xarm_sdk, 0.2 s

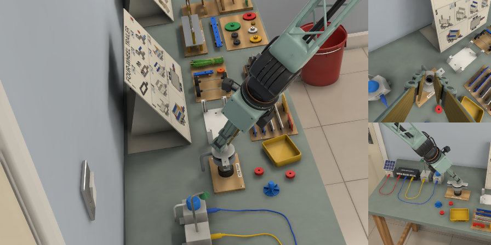R 1002 -254 127, 37 -37 -85, -71 -71 0, 24. Camera 1065 984 1196, 2 -78 -62, -99 8 -14
arm.set_servo_cartesian([1001.6, -254.0, 127.1, 180.0, -32.0, -44.9])
arm.set_gripper_position(116)

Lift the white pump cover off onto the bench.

arm.set_servo_cartesian([1013.7, -251.0, 146.1, 179.9, -31.9, -44.9])
arm.set_gripper_position(0)
